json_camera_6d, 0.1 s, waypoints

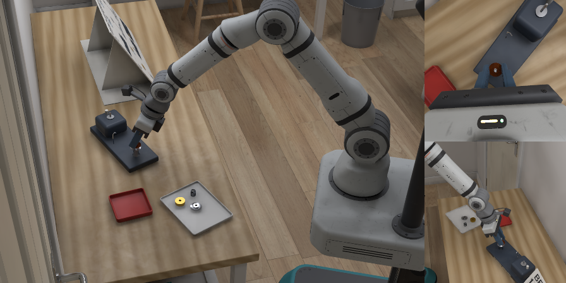R -221 -4 2031, -43 64 64, 21 -61 76, 25. Camera 1356, 1 -78 -63
{"arm": {"position": [-0.221, -0.004, 2.031], "rotation": [-0.878, -0.461, -0.129, 0.211, -0.615, 0.760], "gripper": 0.025}}

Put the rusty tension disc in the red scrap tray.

{"arm": {"position": [-0.220, -0.001, 2.034], "rotation": [-0.881, -0.453, -0.136, 0.200, -0.617, 0.761], "gripper": 0.025}}
